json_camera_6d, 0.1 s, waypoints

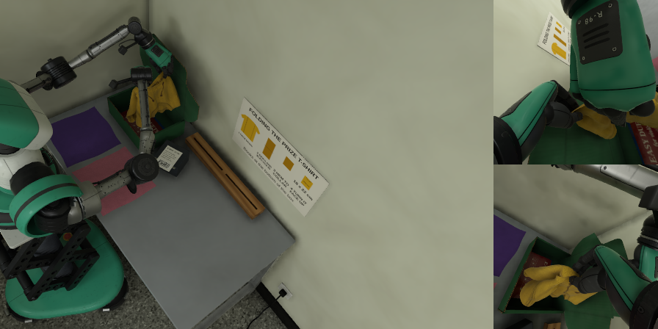R -421 -305 1568, -2 44 90, -39 -83 39, 0, tips 15 41 124, 20 56 126, 3 56 126, -12 49 122, -28 51 109. L -341 -365 1601, -4 43 90, -84 -50 19, 2, tips 14 -38 125, 16 -56 125, 2 -53 126, -13 -47 121, -28 -49 110. Base. Camera 1534, 19 -53 -82
{"right": {"position": [-0.421, -0.305, 1.568], "rotation": [-0.921, 0.339, -0.189, -0.388, -0.834, 0.393], "gripper": 0.000, "thumb": [0.015, 0.041, 0.124], "index": [0.020, 0.056, 0.126], "middle": [0.003, 0.056, 0.126], "ring": [-0.012, 0.049, 0.122], "little": [-0.028, 0.051, 0.109]}, "left": {"position": [-0.341, -0.365, 1.601], "rotation": [-0.537, 0.753, -0.381, -0.842, -0.503, 0.195], "gripper": 0.002, "thumb": [0.014, -0.038, 0.125], "index": [0.016, -0.056, 0.125], "middle": [0.002, -0.053, 0.126], "ring": [-0.013, -0.047, 0.121], "little": [-0.028, -0.049, 0.110]}, "base": [0.000, 0.000, 0.000]}

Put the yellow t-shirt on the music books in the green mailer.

{"right": {"position": [-0.419, -0.308, 1.572], "rotation": [-0.921, 0.340, -0.191, -0.389, -0.836, 0.386], "gripper": 0.000, "thumb": [0.020, 0.071, 0.108], "index": [0.019, 0.035, 0.117], "middle": [0.004, 0.046, 0.121], "ring": [-0.012, 0.049, 0.121], "little": [-0.028, 0.051, 0.109]}, "left": {"position": [-0.337, -0.368, 1.604], "rotation": [-0.542, 0.751, -0.377, -0.840, -0.506, 0.198], "gripper": 0.000, "thumb": [0.019, -0.074, 0.107], "index": [0.020, -0.036, 0.117], "middle": [0.005, -0.042, 0.120], "ring": [-0.013, -0.048, 0.122], "little": [-0.028, -0.049, 0.110]}, "base": [0.000, 0.000, 0.000]}
